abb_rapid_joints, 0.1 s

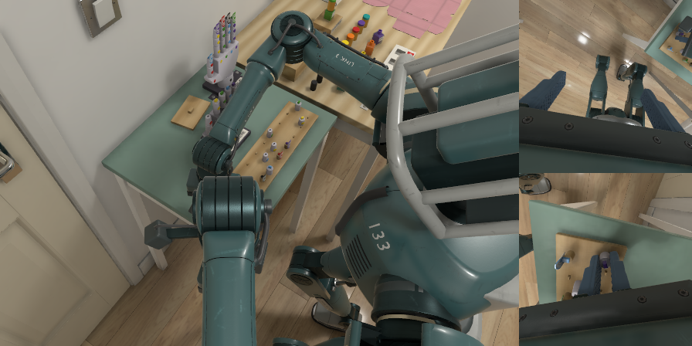R joints 96 27 -111 104 -89 71 -22, 426 -84 28, 0 0 -100, 99 13 0, 15. L joints 135 45 -98 118 -51 97 -107, 316 156 310, 0 0 -100, 0 -100 0, 110. Torso joints 313. Base. Camera 259 336 877, 9 -53 -84, -97 -25 5
T_ROB_R: MoveAbsJ [96.1,27.3,-110.6,103.7,-89.0,71.3,-22.4], vmax, fine, tool0;
T_ROB_R: g_MoveTo 14.7;
T_ROB_L: MoveAbsJ [134.9,45.3,-97.7,118.3,-50.7,96.7,-106.7], vmax, fine, tool0;
T_ROB_L: g_MoveTo 110.0;
Set_torso [313.0];
Set_base [0.0,0.0,0.0];

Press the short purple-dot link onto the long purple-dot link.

T_ROB_R: MoveAbsJ [96.8,27.5,-110.1,104.0,-88.2,72.1,-21.0], vmax, fine, tool0;
T_ROB_R: g_MoveTo 0.4;
Set_base [-0.1,0.0,0.0];
